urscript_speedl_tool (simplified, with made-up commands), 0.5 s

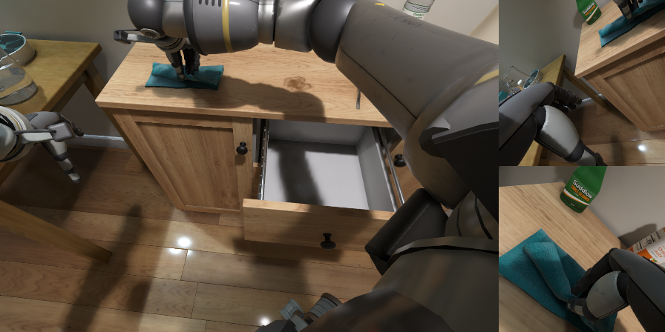R -170 350 524, 0 100 1, 7 -1 100, 1, tips 13 26 104, 17 40 105, 2 38 106, -11 38 102, -24 40 92. L -301 314 234, -2 100 4, 37 4 -93, 81, tips 13 10 103, 18 -89 104, 3 -89 105, -11 -90 102, -24 -88 86. Camera 1185, 0 83 55, 100 0 0

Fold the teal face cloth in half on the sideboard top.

right: speedl(in_tool([0.000, -0.003, -0.005, 0.00, 0.00, 0.00]), a=5)
right: rq_move(255)
right: set_thumb([0.000, 0.000, 0.000])
right: set_index([0.000, 0.000, 0.000])
right: set_middle([0.000, 0.000, 0.000])
right: set_ring([0.000, 0.000, 0.000])
right: set_little([0.000, 0.000, 0.000])
left: speedl(in_tool([0.000, 0.000, 0.000, 0.00, 0.00, 0.00]), a=5)
left: rq_move(0)
left: set_thumb([0.000, 0.000, 0.000])
left: set_index([0.000, 0.000, 0.000])
left: set_middle([0.000, 0.000, 0.000])
left: set_ring([0.000, 0.000, 0.000])
left: set_little([0.000, 0.000, 0.000])
